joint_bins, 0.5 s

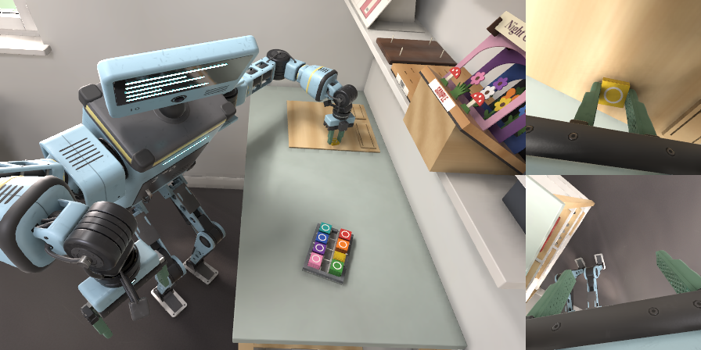R joints 12 130 34 98 128 -90 28, 466 -372 270, 0 0 -100, 0 -100 0, 110. L joints 113 98 -85 99 -89 84 -32, 373 608 23, 1 0 -100, 55 84 0, 33. Torso joints 320. Base. Camera 782 -451 856, -42 58 -70, 78 63 5

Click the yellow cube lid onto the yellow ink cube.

128 128 128 128 128 128 128 255 130 101 145 145 127 147 152 0 128 128 128 128
